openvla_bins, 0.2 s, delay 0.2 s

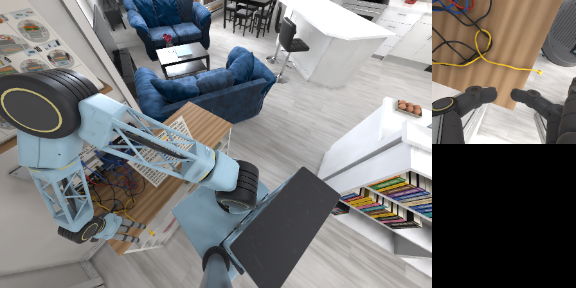R -502 416 754, -8 45 89, 93 35 -9, 22, tips 0 -24 158, 30 122 159, 0 21 160, -30 125 157. Base. Camera 1809, 0 -54 -84

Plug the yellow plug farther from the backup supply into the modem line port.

152 148 140 148 109 85 38 128 128 128 128 128 128 128 128 128 128 128 128 128 128 128
